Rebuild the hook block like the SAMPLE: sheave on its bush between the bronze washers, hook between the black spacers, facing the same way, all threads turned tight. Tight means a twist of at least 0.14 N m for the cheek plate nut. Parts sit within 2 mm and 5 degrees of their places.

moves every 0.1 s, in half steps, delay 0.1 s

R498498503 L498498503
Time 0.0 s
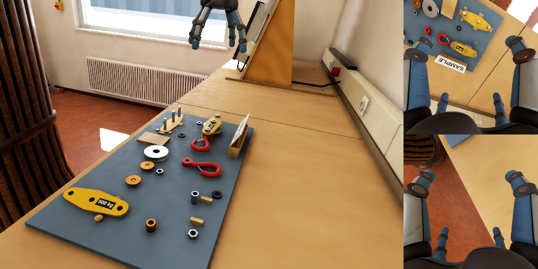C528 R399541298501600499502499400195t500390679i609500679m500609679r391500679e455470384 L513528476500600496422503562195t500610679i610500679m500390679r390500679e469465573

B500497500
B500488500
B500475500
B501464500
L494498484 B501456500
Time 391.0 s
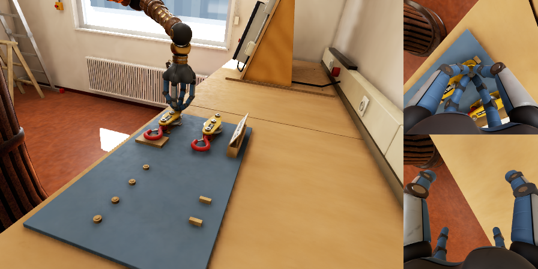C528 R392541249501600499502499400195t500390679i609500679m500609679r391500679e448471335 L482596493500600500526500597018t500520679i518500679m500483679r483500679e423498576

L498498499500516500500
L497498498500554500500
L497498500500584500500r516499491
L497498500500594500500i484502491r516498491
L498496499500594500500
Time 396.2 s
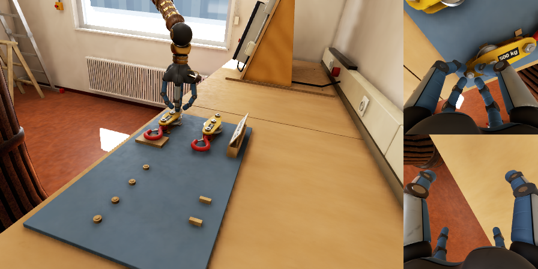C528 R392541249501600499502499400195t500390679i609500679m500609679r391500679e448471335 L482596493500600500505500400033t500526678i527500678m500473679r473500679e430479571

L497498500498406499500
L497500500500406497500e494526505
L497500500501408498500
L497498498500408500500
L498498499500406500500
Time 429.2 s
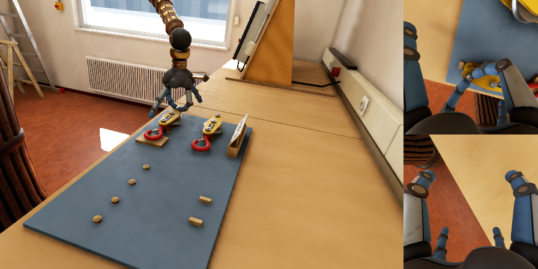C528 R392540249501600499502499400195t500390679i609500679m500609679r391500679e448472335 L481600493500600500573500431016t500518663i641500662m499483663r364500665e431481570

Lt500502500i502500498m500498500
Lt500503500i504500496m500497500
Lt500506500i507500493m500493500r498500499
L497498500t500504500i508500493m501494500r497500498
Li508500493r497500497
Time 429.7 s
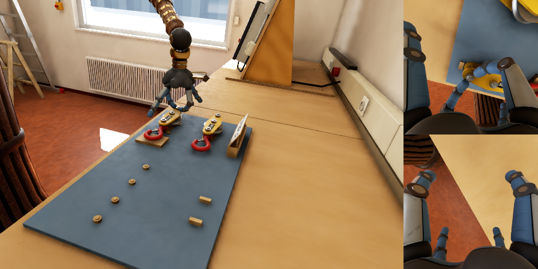C528 R392540249501600499502499400195t500390679i609500679m500609679r391500679e448472335 L481600493500600500573500431026t500524663i640500663m499478663r358500661e431481570

Li505500496r497500498
hold
L497488500r496500496
L497478500r498500498
L498468499
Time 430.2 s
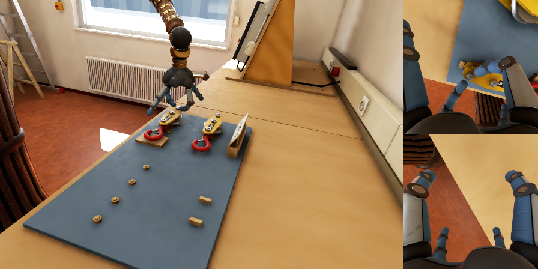C528 R392540249501600499502499400195t500390679i609500679m500609679r391500679e448472335 L481598493500600500573500431030t500525663i645500658m500475663r355500658e430480571

L497462498
L498464499
L497474500
L497486500
hold
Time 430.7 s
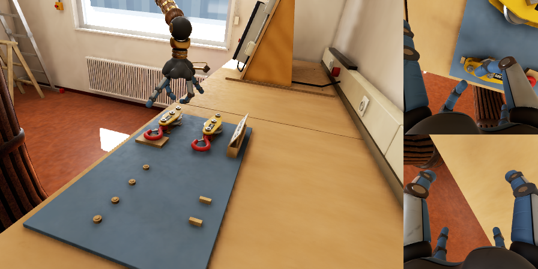C528 R392540249501600499502499400195t500390679i609500679m500609679r391500679e448472335 L481591493500600500573500431030t500525663i645500658m500475663r354500658e429474571

L498498499
hold
Lm500499500
Lt500510507i496500503m500490507r505500504
Lt500534517i484500511m500463518r516500512
Lt500563519i472500517m500435519r528500518
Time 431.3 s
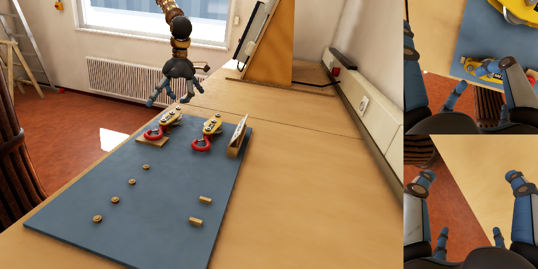C528 R392540249501600499502499400195t500390679i609500679m500609679r391500679e448472335 L481590493500600500573500431033t500526664i645500659m500474664r355500658e429474571

Lt500566510i470500517m500433510r531500517
Lt500548500i478500511m500447499
Lt500528495m500471495r512500505
hold
hold
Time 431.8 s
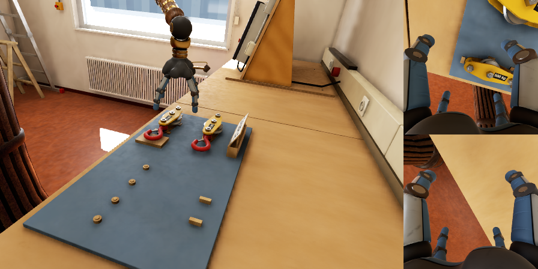C528 R392540249501600499502499400195t500390679i609500679m500609679r391500679e448472335 L481590493500600500573500431189t500604680i611500678m500395680r389500678e429474571

hold
L498498499498494499500t500494500i497500500m500502500r503500500
L498498499498486499500t500488500i491500500m500508500r509500500
L497498500500478500500t500487500i488500500m500511500r512500500
L497498500500472500500t500490500i488500500m500511500r512500500
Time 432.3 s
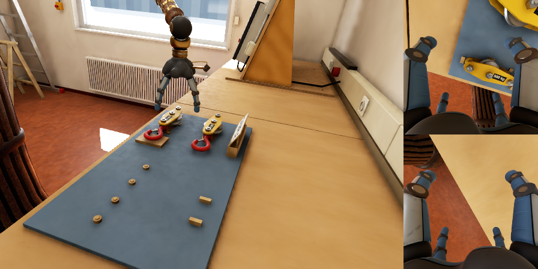C528 R392540249501600499502499400195t500390679i609500679m500609679r391500679e448472335 L481590493500600499576499435191t500604679i606500679m500393679r394500679e428474571

L498498499501468498500t500494500i489500500m500510499r512500500
L498498499501466498500t500496500i489500500m500511500r512500500
L497498500500466500500t500496500i488500500m500511500r512500500
L497498500500466500500t500495500i488500500m500512500r512500500
L498498499500466500500t500493500i488500500m500511500r512500500
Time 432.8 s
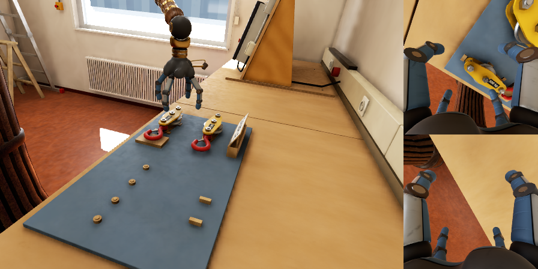C528 R392540249501600499502499400195t500390679i609500679m500609679r391500679e448472335 L481590493500600500592499461161t500592679i588500679m500411679r413500679e428475572

L498498499500466500500t500492500i488500500m500511500r512500500
L497500500500466500500t500491500i488500500m500512500r512500500
L497500500500466500500t500491500i488500500m500512500r512500500
L498498499500466500500t500491500i488500500m500512500r512500500
L500498500500466500500t500491500i488500500m500512500r512500500
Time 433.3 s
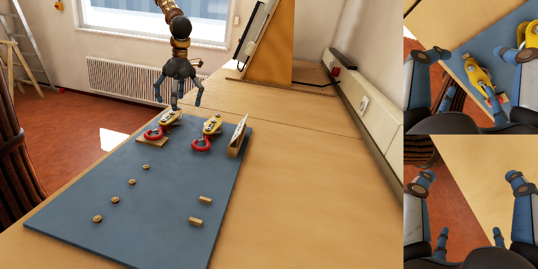C528 R392540249501600499502499400195t500390679i609500679m500609679r391500679e448472335 L481590493500600500600500494132t500580679i570500679m500428679r430500679e428475572

L498498499501470498500t500491500i488500500m500512500r512500500
L498498499501474498500t500489500i488500500m500512500r512500500
L497498500500480500500t500488500i488500500m500512500r512500500
L497498500500486500500t500488500i488500500m500513500r512500500
Lt500488500i488500500m500513500r512500500
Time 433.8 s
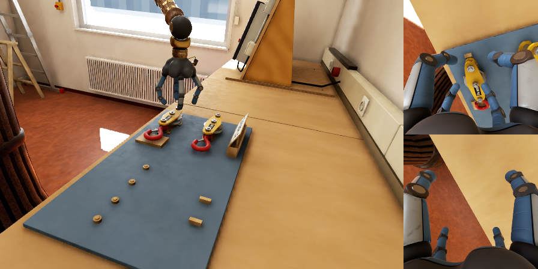C528 R392540249501600499502499400195t500390679i609500679m500609679r391500679e448472335 L482590493501600500598499521100t500565679i553500679m500445679r448500679e428476572

Lt500488500i487500500m500513500r512500500
L498498499500500500500t500488500i487500500m500513500r513500500
Lt500488500i487500500m500513500r513500500
Lt500488500i487500500m500513500r513500500
Lt500488500i494500500m500508500r506500500
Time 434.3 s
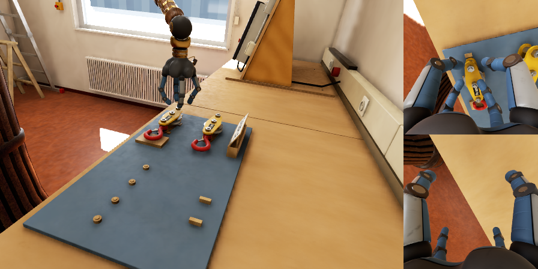C528 R392540249501600499502499400195t500390679i609500679m500609679r391500679e448472335 L482590493501600500597499524062t500546679i535500679m500464679r465500679e428476572

Lt500488500i494500499m500507499r506500499
Lt500488500i496500499m500505499
Lt500499499i495500498m500504498r505500498
Lt500494497i487500495m500513495r513500495
Lt500496500i499500500m500501500r501500500
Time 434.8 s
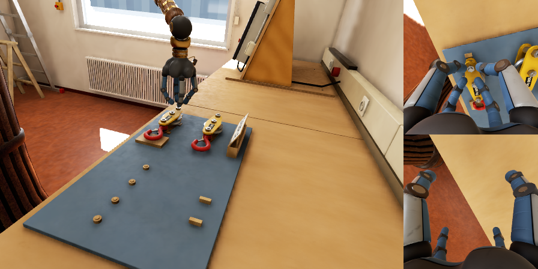C528 R392540249501600499502499400195t500390679i609500679m500609679r391500679e448472335 L482590493501600500597499524035t500529679i525500679m500475679r475500679e428476572

Lt500495499i496500498m500504498r504500498
Lt500490495i488500493m500512493r512500493
L497508500t500499501i504500502m500496502r496500502
L498522499t500499500i499500500m500501500r501500500
L497528498499500502500t500497499i496500498m500504498r504500498
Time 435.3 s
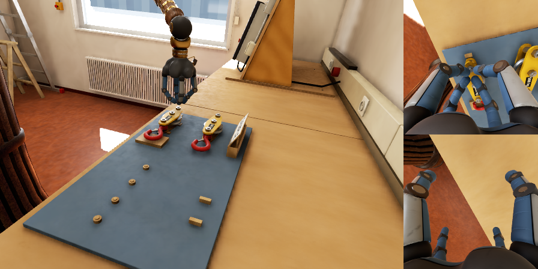C528 R392540249501600499502499400195t500390679i609500679m500609679r391500679e448472335 L482591493501600500597499524015t500521675i514500673m500486673r486500673e428476572

L497522500t500502502i506500503m500494503r494500503
L497512500
Lt500504503i511500505
hold
Li502500500
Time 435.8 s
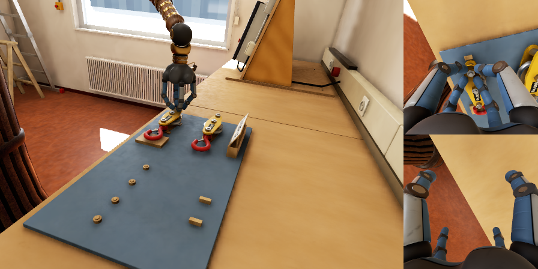C528 R392540249501600499502499400195t500390679i609500679m500609679r391500679e448472335 L482596493500600500597500524028t500524679i523500678m500477679r477500678e429480572

Lt500499500i499500500m500501500r501500500
Lt500495500i495500500m500505500r505500500
hold
Lt500495500i495500500m500505500r505500500
Lt500500499i494500500m500506500r505500500
Lt500501500i499500500m500506500r505500500
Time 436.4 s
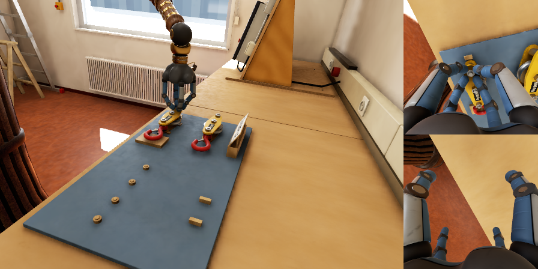C528 R392540249501600499502499400195t500390679i609500679m500609679r391500679e448472335 L482596493500600500597500524021t500521679i522500679m500480679r480500679e429480572

Lm500506500r505500500
L498500499i496500498m500502499r501500499
Lt500495498i491500496m500505497r505500497
Lt500494497i491500496m499506496r506500496
Lt500496498i494500498m499504498r504500498
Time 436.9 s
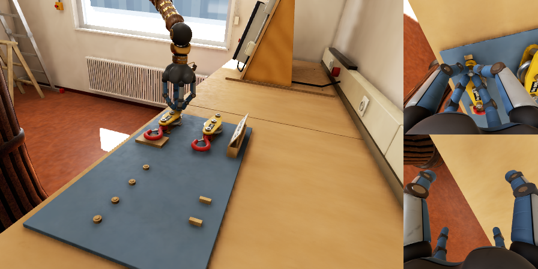C528 R392541249501600499502499400195t500390679i609500679m500609679r391500679e448472335 L481596493500600500597500524017t500521679i519500679m500484679r484500679e429480572

L498502499m500505497
L498506499t500496498r505500498
L498510499i493501497m500506497r505500497
L498514499i494501497
L498516499
L500520500i493500497m500506497r506500497
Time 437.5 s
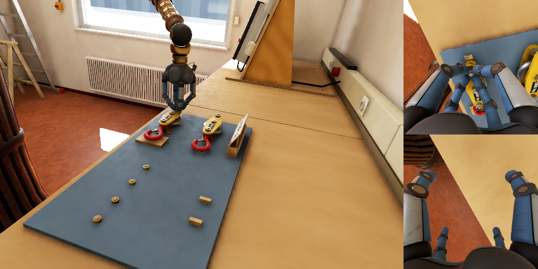C528 R392541249501600499502499400195t500390679i609500679m500609679r391500679e448472335 L481596493500600500597500524017t500521679i518500679m500484679r484500678e430480571

hold
L499520502
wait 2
Lt500494497i490500496m500509496r508500496
L497520500500504500500t500488493i481500490m500518490r517500490
L498520499500528500500t500481489i471500482m500528482r527500482
L500520500498550499500t500479487i468501479m500530479r530500479
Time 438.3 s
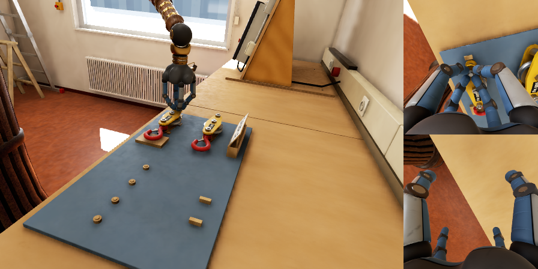C528 R392541249501600499502499400195t500390679i609500679m500609679r391500679e448472336 L481596493500600501597500523015t500520678i518499678m500485678r485500678e430480571

L499520502498536499500r529499480
L499518502497514500500i469503480m502529480
hold
hold
L500518500498528499500
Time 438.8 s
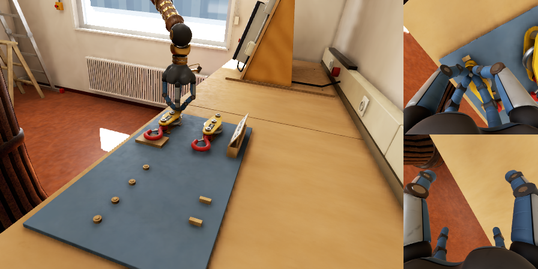C528 R392541249501600499502499400195t500390679i609500679m500609679r391500679e448472336 L481596493500600501600500499013t500519678i517496677m497486677r486503677e430479570

L500518500498554499500
L500518500498540499500
hold
L498518499499504502500
hold
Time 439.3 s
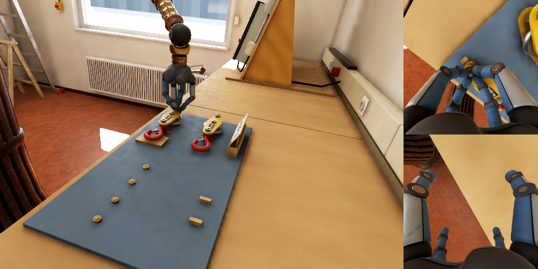C528 R392541249501600499502499400195t500390679i609500679m500609679r391500679e448472336 L481596493501600500596499474013t500519678i514492676m495487677r487507676e430478570

hold
L498518499499530502500
L498518499499554502500
L498518499499540502500
Li479511486r525488484
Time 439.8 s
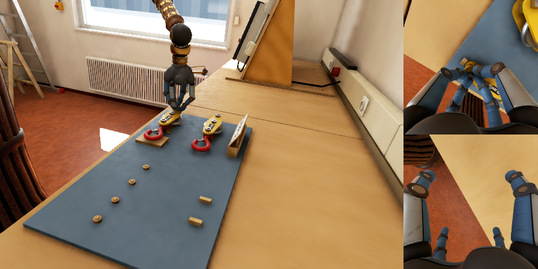C528 R392540249501600499502499400195t500390679i609500679m500609679r391500679e448472336 L482597494501600500589500455013t500519678i509489673m491487676r489512675e431477570

hold
L492516494499504502500
hold
L492514494t500486492i488506492m506520488r518495489
L492510494t500495498i496504498m504507497r506497497
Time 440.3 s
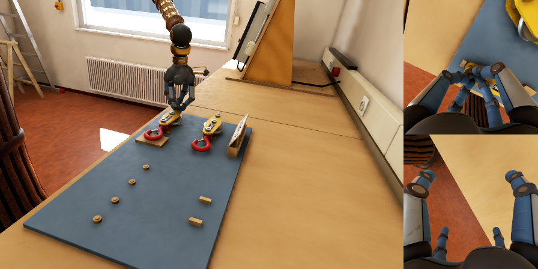C528 R392540249501600499502499400195t500390679i609500679m500609679r391500679e448472335 L482597494501600500586499450009t500518677i504486671m486489675r491513674e430477570

L492504494t500501500i501500500m501499500r500499500
L494498498i503501501m501491504r499500500
L496494499t500501499i503501500m500491504r500500499
L496494499500500500500t500501499i503501500m500493502r499500499
Lt500501499i505501501m501494501r497500499
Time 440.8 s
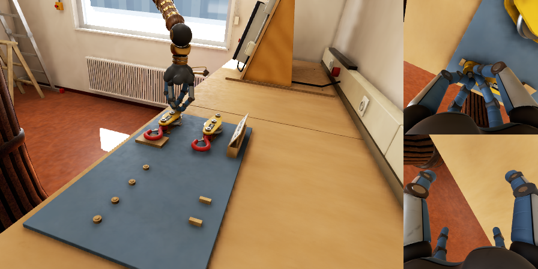C528 R392541249501600499502499400195t500390679i609500679m500609679r391500679e448472335 L482596493500600500586500449013t500522678i505485671m486489674r488512675e430476570

Li509504503m504492501r494497501
Lt500501500i513509506m509492503r492493503
Lt500501501i512510506m510493503r492491504
Li510504505m508495503r494492503
Lt500504501i511505504m505494502r493495502
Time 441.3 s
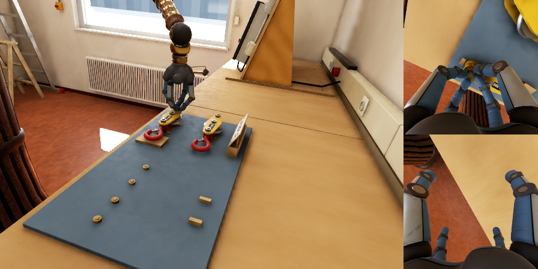C528 R392540249501600499502499400195t500390679i609500679m500609679r391500679e448472335 L481596493500600500586500449025t500523678i518492675m494479677r480506677e430476570

Lt500505500i509505502m503494501r494497501
Li506505501r495498501
Lt500502500i502503500m501497500
L498498499500496500500m501498500
L498498499500470500500i500501500r499500500
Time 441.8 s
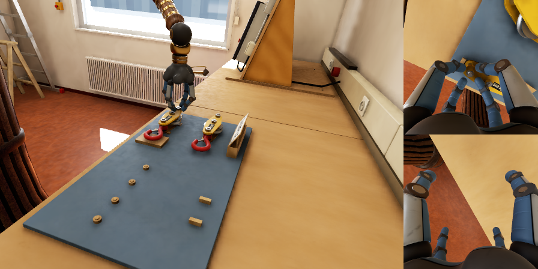C528 R392540249501600499502499400195t500390679i609500679m500609679r391500679e448472335 L482596493500600500586500449037t500529678i528499679m499472679r472500679e430476570

L497500500500450500500
L497500500500464500500r499500500
hold
L497498500501498498500
hold
